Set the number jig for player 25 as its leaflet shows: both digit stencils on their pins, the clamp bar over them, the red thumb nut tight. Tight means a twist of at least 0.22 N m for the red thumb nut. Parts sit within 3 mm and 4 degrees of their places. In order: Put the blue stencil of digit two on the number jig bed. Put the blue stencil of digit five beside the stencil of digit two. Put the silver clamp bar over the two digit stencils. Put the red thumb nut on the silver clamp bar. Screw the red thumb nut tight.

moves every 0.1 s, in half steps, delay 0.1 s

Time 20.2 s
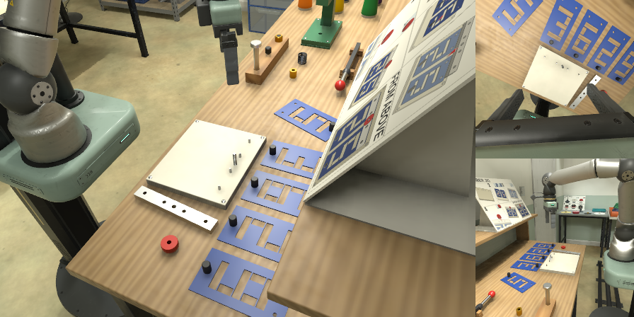C544 R490588401500600500513500401110e416521452

hold
B500495500
B500484500
B500469500
B500455500
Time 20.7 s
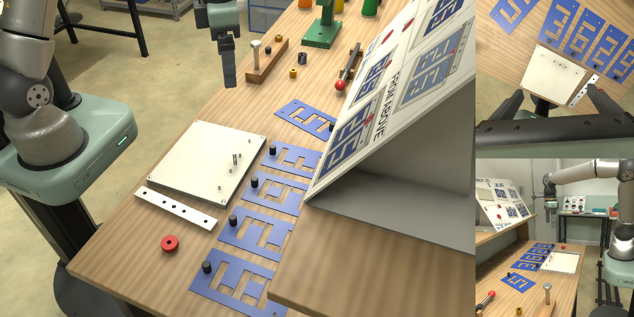C544 R488588397500600500513500401110e414521450

B500447500
B500446500
B500450500
B500459500
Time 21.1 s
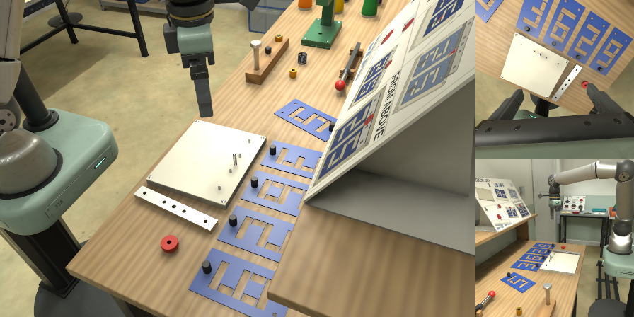C544 R477588374500600500513500401110e403521425

B500472500
B500487500
hold
hold
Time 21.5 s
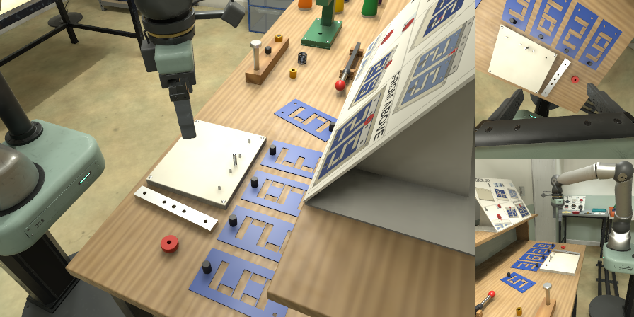C544 R474588367500600501513500401110e399521418

hold
hold
hold
R500504500500494500500
R502508498500486498495
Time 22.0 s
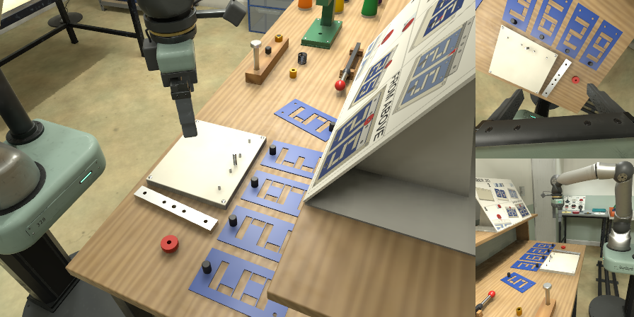C544 R474588367500600500514500401110e400521418

R503514495499474496500
R505520495499460496494
R507526493499450494500
R509530492499442494494
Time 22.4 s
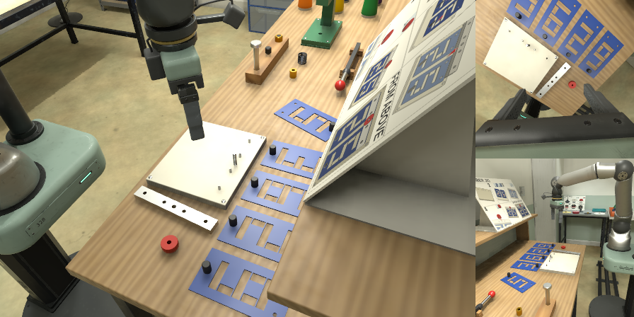C544 R475591366502600500533499405099e398519415

R509530490497438492500
R509532490497438492494
R509532492497440492500
R511532492495440493494
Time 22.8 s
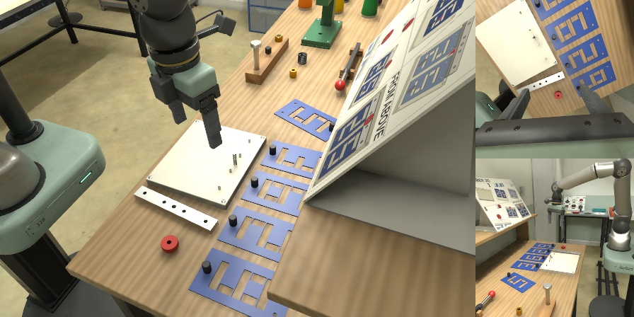C544 R477599364508600501575495434087e397515406

R509532490493438493500
R509530490492438491494
R507532493492440491500
R509532492493440493494
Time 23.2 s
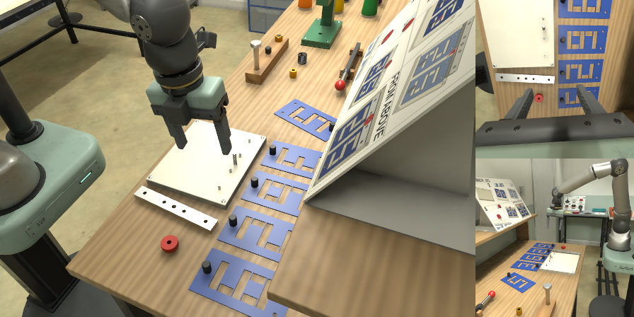C544 R479606362514599501596487476075e397513399

R509532492491438493500e512500484
R509530490490438491494e510500484
R509532490489440492500
R509532490489440492494
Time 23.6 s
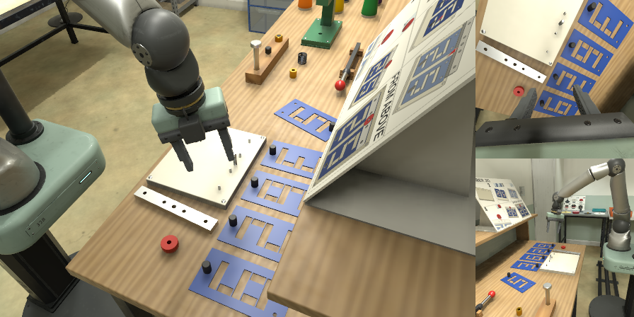C544 R481614360519598501595482524063e399513395

R509532492489440492500
R509530490487440492494
R509530492485440492500
R507532493485440492494
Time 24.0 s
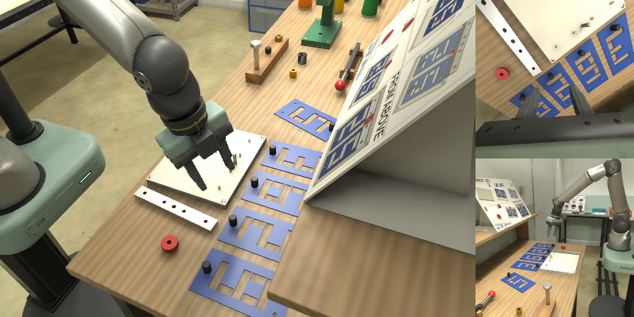C544 R483620359523597502577481561051e401513391

R509532490485440492500
R511532490485440492495
R509532492483440493500
R507530493483442493495
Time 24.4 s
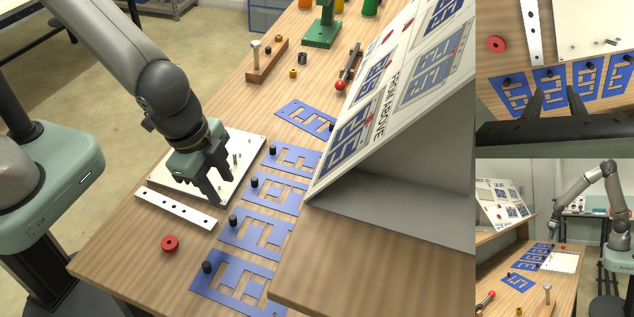C544 R485627357528596502540486591040e405514386

R507526493485450492500
R507522493487458494500e512506484
R503516495489470496500e509504492
R502510498493482497500
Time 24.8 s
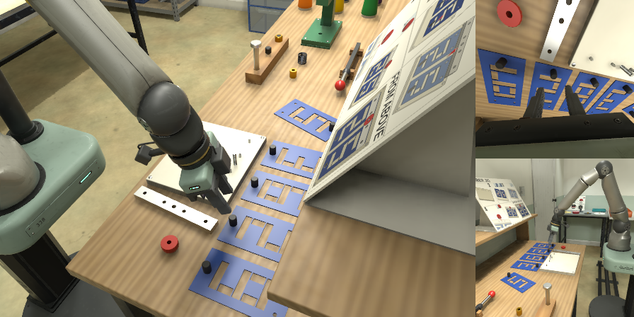C544 R487634355532595502499498600035e408515381

R500504498498492498500
hold
hold
R502508502
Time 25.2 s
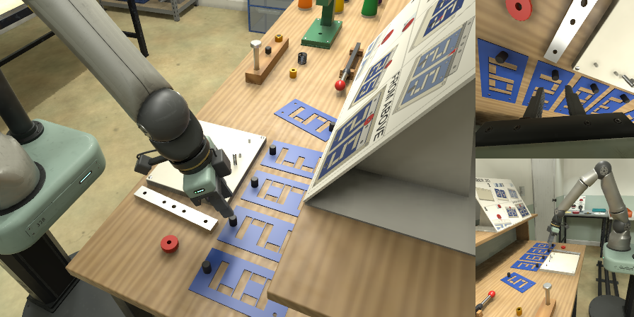C544 R487634355533594502493500600035e409515380

R506520501
R508534501
R511544502
R509544503
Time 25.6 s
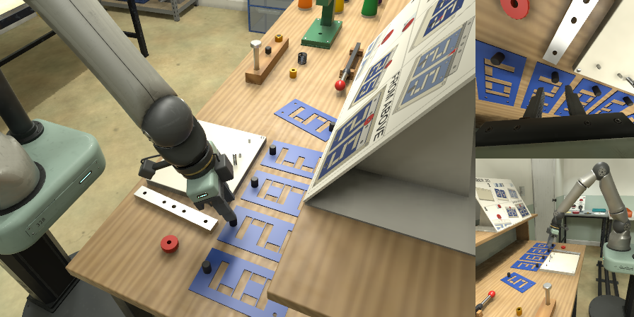C544 R488640355533594502493500600035e414518379

R504538501
R500528500
R500520500
R500510500
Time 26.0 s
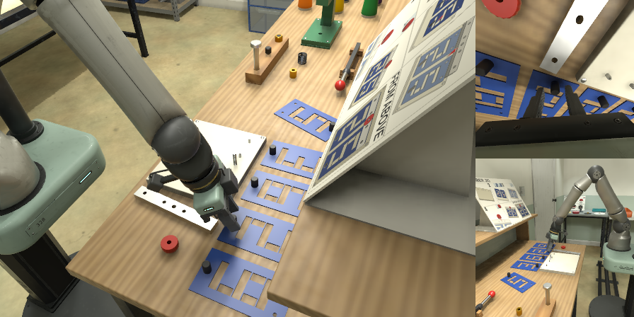C544 R489647355533594502493500600035e418521377

hold
R500500500
hold
R500500500500500500465
hold
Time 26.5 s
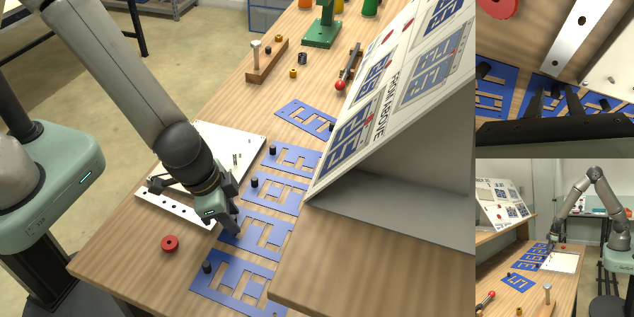C544 R489648355533594502493500600035e419521376

hold
hold
R500498500
R500486500
R500472500
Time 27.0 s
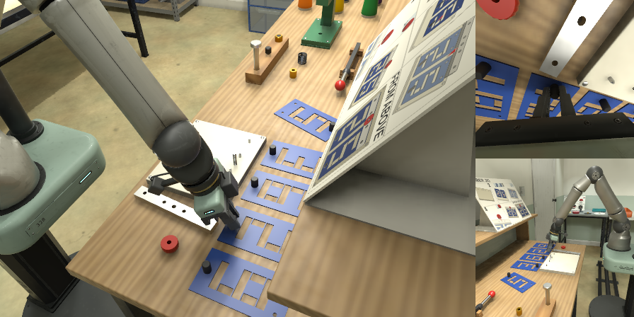C544 R489648355533594502494500600015e418521376

R498454502
R499442506
R494444513
R492456524
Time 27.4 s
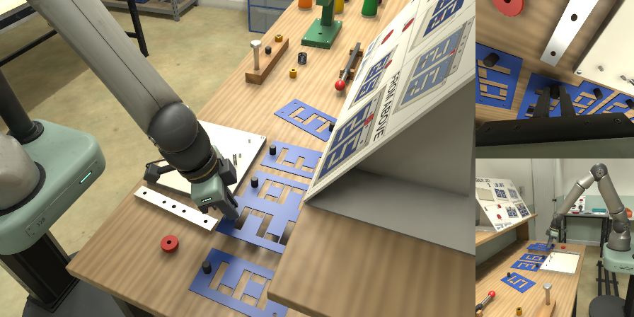C544 R489639356533594502493500600015e413518380

R486470539
R482482552
R475492567
R469498582
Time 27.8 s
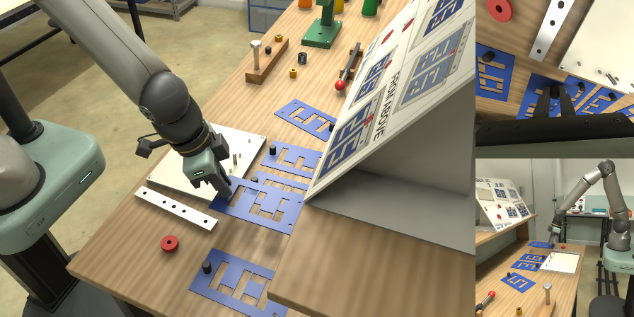C544 R485632366533594502494500600015e403513386

R465500593
R464500599
R462500600e462494543
R462498600
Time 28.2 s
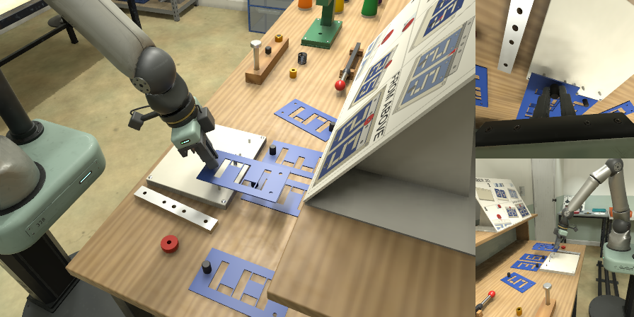C544 R478632384533594502494500600015e396511391

R462500600
R463500597
R467500593
R469502582
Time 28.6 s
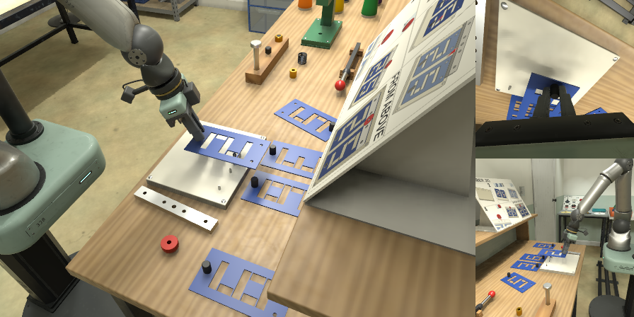C544 R469632406533594502494500600015e388510400

R478510560
R486520539
R493526519
R497528507
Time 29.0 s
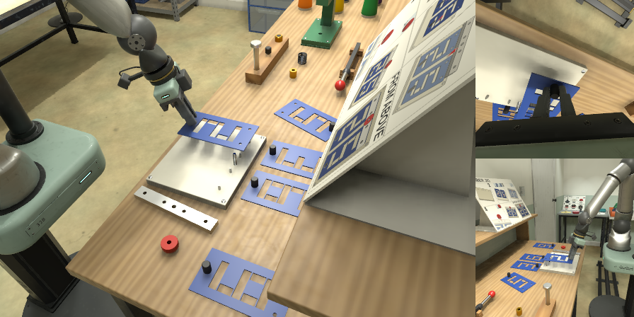C544 R464635420533594502493500600015e386512409

R500516502
R500504500
hold
hold
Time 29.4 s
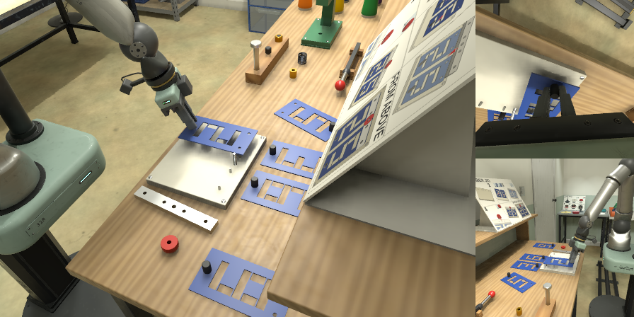C544 R464638421533594502493500600015e387513409

R500506500
R500512498
R500514498
R498514498
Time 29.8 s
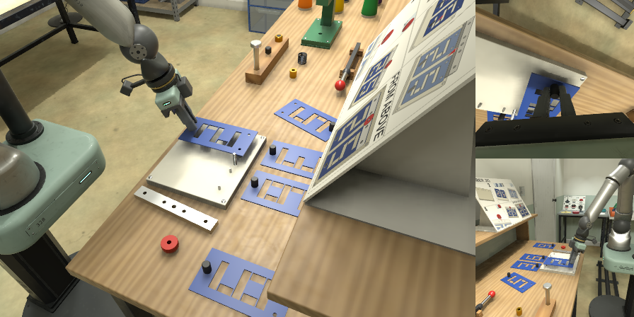C544 R464640421533594502494500600015e389514410

R498514500
R500512500
R500512500
R500512500
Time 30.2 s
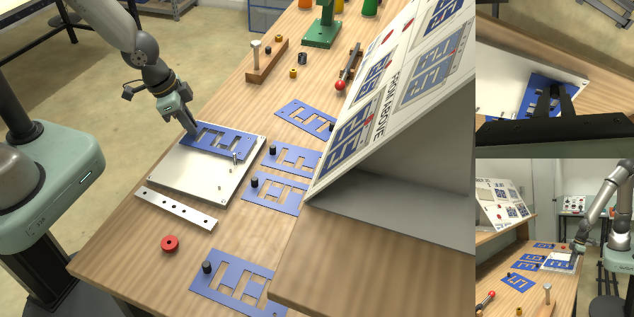C544 R464642421533594502494500600015e391514411

R500506500500500500500
hold
R498500500
hold
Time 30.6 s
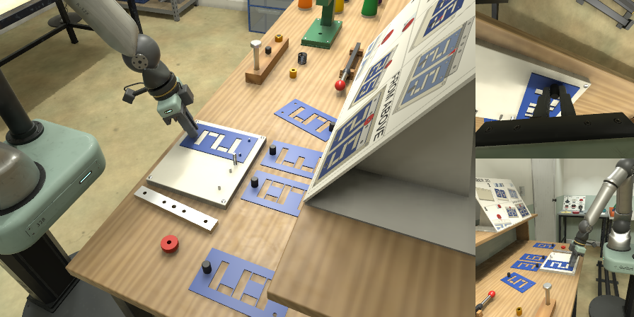C544 R464644421533594502494500600015e392515411

R500500500500500500521
hold
hold
hold
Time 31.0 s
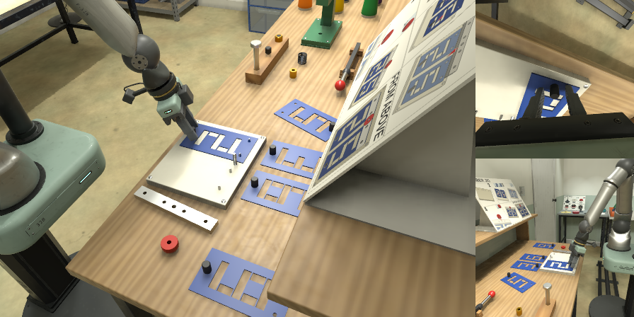C544 R464644421533594502494500600036e392515411

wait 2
R500486500
R500472500
R502456500
R508448501
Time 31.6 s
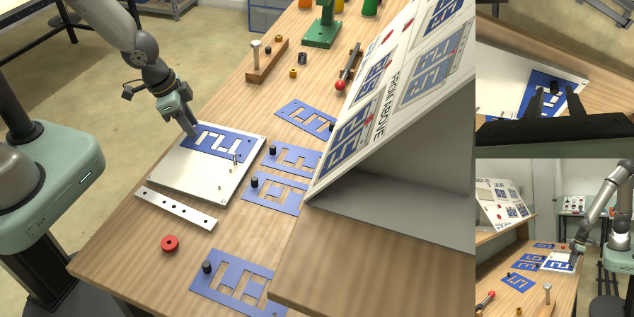C544 R464640421533594502494500600036e388513409

R520452501500498500500
R535466502
R553482501500496500500
R570492505500494500500e542518519
